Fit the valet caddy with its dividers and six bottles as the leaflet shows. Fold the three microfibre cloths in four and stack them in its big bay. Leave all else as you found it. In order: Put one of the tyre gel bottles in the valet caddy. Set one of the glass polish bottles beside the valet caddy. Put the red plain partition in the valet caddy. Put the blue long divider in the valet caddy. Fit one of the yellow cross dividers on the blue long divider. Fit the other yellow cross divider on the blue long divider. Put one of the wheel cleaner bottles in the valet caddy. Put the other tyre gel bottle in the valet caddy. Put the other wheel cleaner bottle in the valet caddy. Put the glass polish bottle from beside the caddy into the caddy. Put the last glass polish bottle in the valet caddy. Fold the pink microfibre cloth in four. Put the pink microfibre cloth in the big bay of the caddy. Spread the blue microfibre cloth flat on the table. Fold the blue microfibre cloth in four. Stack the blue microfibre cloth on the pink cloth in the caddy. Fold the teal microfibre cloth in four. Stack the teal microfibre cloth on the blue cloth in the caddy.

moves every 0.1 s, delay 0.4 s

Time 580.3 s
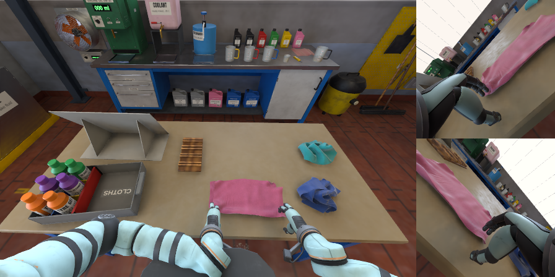C546 R566657297500598518500482598048t513509604i518570605m503570605e621592224 L502657298500598518500518402048t512491605i518430605m503430605e427617277 E500545

R499486502494500500500 L499486502494500500500i500498500m500498500
R499487503495500500500 L499488503495500500500
R499489502496500499500 L499490503496500500500
R499491502496500500500 L499492502497500500500
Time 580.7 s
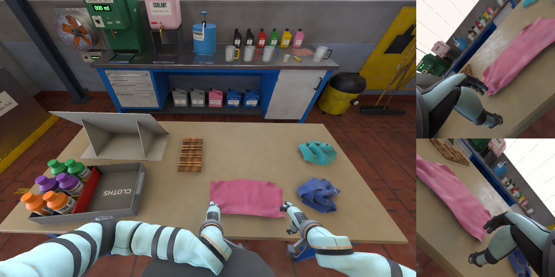C546 R565652297500600508500492600059t512504604i518575605m503575605e623588228 L502651297500600508500508400056t512495605i518426605m503426605e427618276 E500545

R499493501497500500500 L499493501497500500500e502499502
hold
R499498500
hold
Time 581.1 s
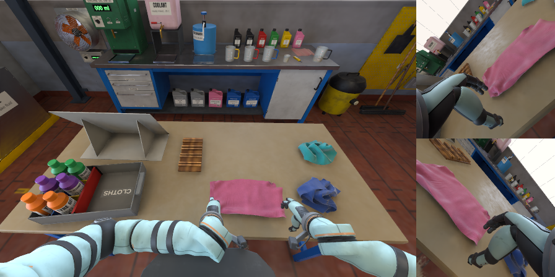C546 R565647298500600501500499600059t512503604i518575605m503575605e625585233 L502647298500600501499501400059t512496605i518425605m503425605e428618275 E500545

hold
R497498500500497500500 L502498503500504500500
R496498502500493500500t500502500i500499500 L505498508500508500500t500499500i500501500m500501500
R495498504500489500500t500501500m500499500 L507498513500511500500t500495500i500503500m500502500
R493497504500487500500t500501500m501500500 L508497515500513500500t500498500i500502500
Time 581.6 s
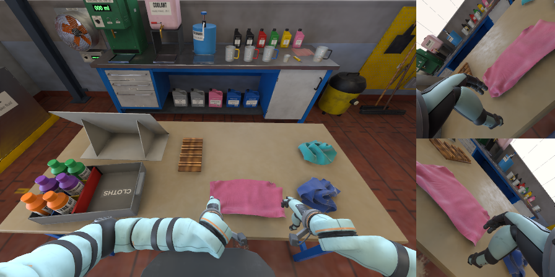C546 R565646298500600500500500600059t512503604i518575605m503575605e625585233 L502646298500600500499500400059t512496605i518425605m503425605e428618275 E500545

R493497504500486500500t500506500i500496500m500498500 L509497516500515500500t500495500i500503500m500502500e496476529
R492497505500486500500t500503500i500497500m500498500 L510497516500516500500t501487499i500509500m500505500e497474528
R492497504500486500500t500506500i500496500m500498500 L510496517500516499500t500498500i500502500m500501500e497476524
R492496504500485501500t501512500i500492500m500495500 L510496516500516499500t500492499i500506499m500505499e498477520
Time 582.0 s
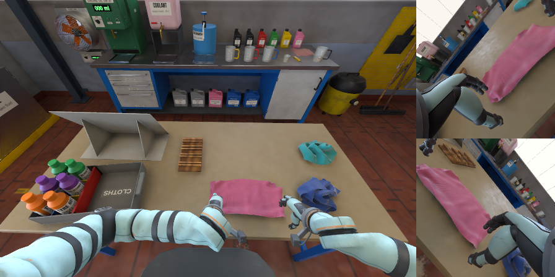C546 R564646299500600500488500599058t512504604i518575605m503575605e626582237 L505646303500600500486500401055t512494605i518426605m503426605e427611285 E500545

R493497504500485501500t500501500i500499500m500499500 L510497516500515500500t500505500i500498500m500501500e499479517
R492497504500485500500m500498500 L510497517500515499500t500504500i500499500m500501500e500480515
R491497503500485500500i500503500 L510497516500516499500
R491497504500485500500t500498500i501500500m500498500 L510497515500516500500t500501500i499500500m500501500
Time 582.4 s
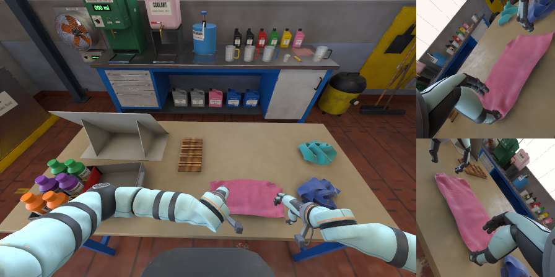C546 R561645301501600500469500595052t513508604i518571605m503573605e627578240 L509645309500600500466500406043t513486604i518432606m503429605e426603294 E500545

R491497504500485500500i500499500 L510498514500516500500i500501500
R491498503500486501500t500501500i500498500m500498500 L511498514500516499500t500499500m500502500
R490499502500486501500t500505500i500497500m500499500 L512499513500516499500t500495500i500503500m500501500
R489499502500485500500t500502500i500499500m500499500 L512499512500516499500t500499500i500501500m500500501
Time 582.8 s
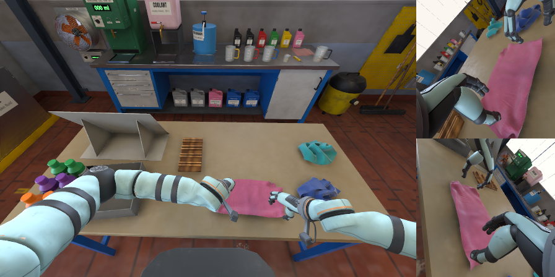C546 R558645303500600500448500585048t513510604i518570605m503570605e628574246 L514645317499600500444500417047t513490604i518431605m503430605e426594301 E500545

R488499502500485500500t500506500i500497500m500498500 L511499512500515500500m500501500
R487499502500485500500t500499500i500499500m500500501 L512500511500515500500t500501500i500501500m501500500
R487500501500485500500t500499500m500499500 L513501510500516499500i500501500m500501500
R486501500500485500500t500498500m500499500 L512501510500516499500e517484507
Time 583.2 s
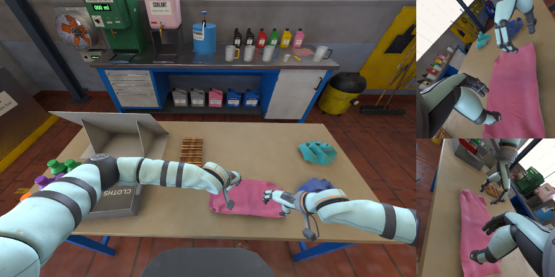C546 R554645305500600500430500571045t513511604i518568605m503569605e628572253 L519645323499600500425500434045t513489604i518432605m503432605e428587305 E500545

R485501501500486500500 L512501510501516500500t500499500m500501500
R485501501500486500500m500499500 L512500510501516500500
R485501500500485500500 L512501509500516500500m500501500
R485501500500485500500t500501500 L513501510500516500500
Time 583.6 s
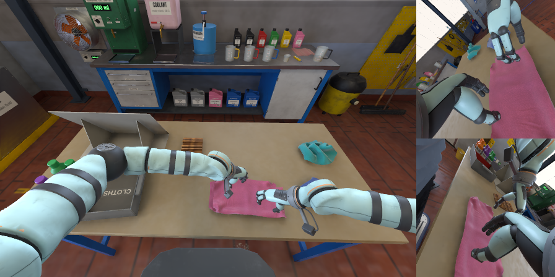C546 R548645306500600500414500551042t513512604i518566605m503568605e625570262 L526646329500600500410500456043t513489604i518434605m504432605e436579309 E500545

R485503501500485500500m500499500 L513501511501516500500t500499500m500501500
R486505501500486500500 L512503509501515500500
R489510500500488500500 L509510506500513500500
R492514499500491500500 L506515503500510499500
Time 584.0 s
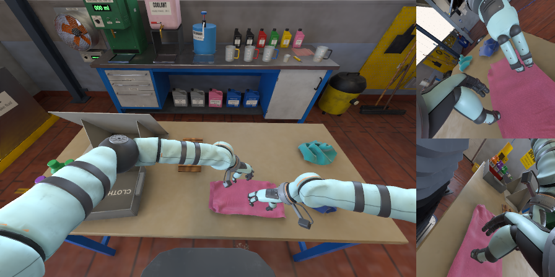C546 R542647306500600500405500533042t513512605i518566605m503567605e622571269 L531647334500600500403500476042t513488604i518434605m504433605e443576310 E500545

R495513499500494500500 L503515500501507499500
R497511498 L500511499501504500500
R498505498500499500500 L499505499e508500498
R499500499
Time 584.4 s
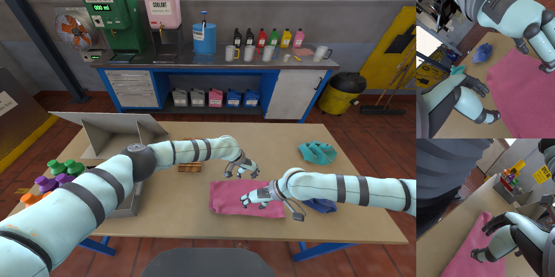C546 R537650307500600500401500512041t513513605i518566605m503566605e617573276 L537650338499600500400499499041t513487604i518434605m504434605e454582306 E500545

hold
hold
hold
hold
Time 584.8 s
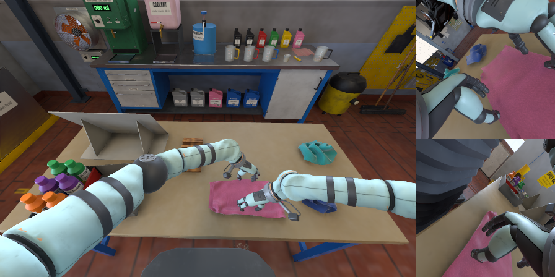C546 R536655307499600500400499506041t513513605i518566605m503566605e615577278 L538655338500600500400500506041t513487604i518434605m504434605e459585302 E500545

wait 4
R499500499 L499500498
R499503499500500499500 L499502498
R499505499 L499504498
R499505498 L498505498e506500498
R499506498 L498506499e507500497
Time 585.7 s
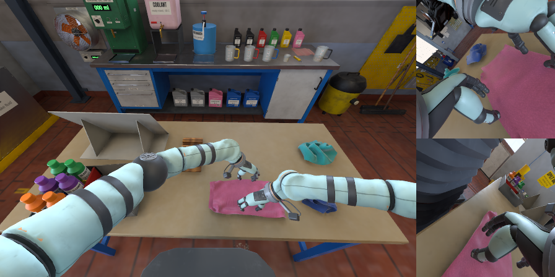C546 R536655307499600500400499506041t513513605i518566605m503566605e615577278 L538655339500600500400500505041t513487604i518434605m504434605e459585303 E500545

R499506498 L499506499
R499504498 L499504498
R499502499501500499500 L499501498
L499500498
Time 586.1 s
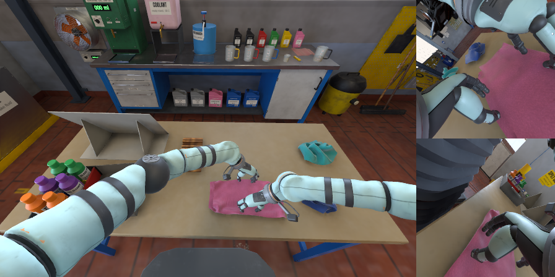C546 R536659307500600500400500506041t513513605i518566605m503566605e614579278 L538659338500600500400500505041t513487604i518434605m504434605e462585301 E500545

hold
hold
hold
R499499499 L499499499
